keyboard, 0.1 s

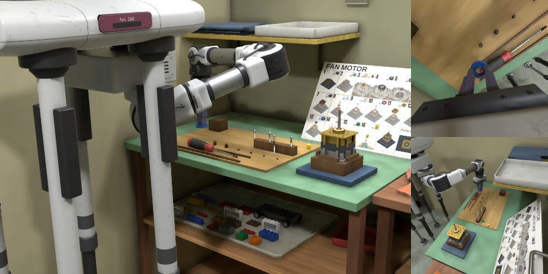R -22 430 1758, 0 100 0, 36 0 -93, 23. Base. Camera 1309, -1 27 96, 100 2 0

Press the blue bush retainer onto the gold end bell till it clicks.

> d18 r7 s14 x7
